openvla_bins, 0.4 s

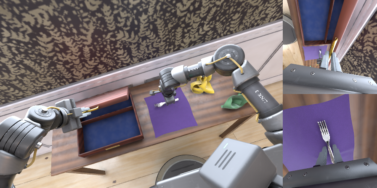R 159 43 943, 13 43 89, -26 -86 45, 20. L -228 74 639, 34 -3 94, -31 -95 8, 9. Base. Camera 883, -15 -49 -86

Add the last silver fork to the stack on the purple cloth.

128 128 127 128 128 128 52 117 93 125 156 119 129 10 128 128 128
